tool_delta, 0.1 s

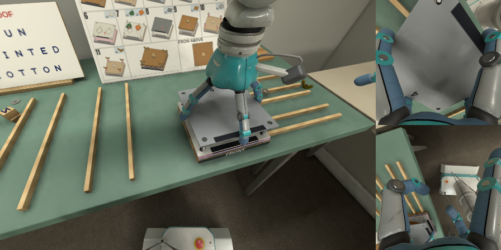R 342 147 138, 0 100 0, -67 0 -74, 42, tips 0 -28 111, 93 0 111, 0 27 111, -96 0 109. L 73 223 230, 0 100 0, 29 0 -96, 126, tips 0 84 116, 85 0 115, 0 -84 116, -85 0 115. Base. Head 0 50. Camera 1075, 0 77 64, 100 0 0

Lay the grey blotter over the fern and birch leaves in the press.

R500500500t500500500i504500496m500500500r500500500 L500500502t500498502i496499502m500505503r504499502 B500500500 E499500
